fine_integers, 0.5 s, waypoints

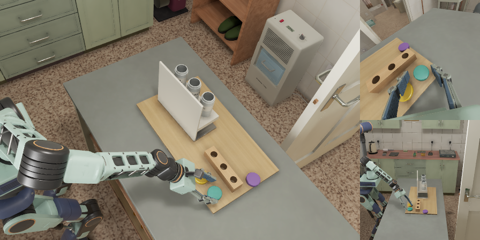R 521 -444 54, 60 -40 -69, -55 -84 0, 70. Base. Camera 110 -702 1142, 36 42 -83, 83 -55 8
52106,-44409,5390,25863,-7712,11057,6976,0,0,0

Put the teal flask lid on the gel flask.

52964,-45027,3691,25839,-7728,11049,6976,-3,0,0
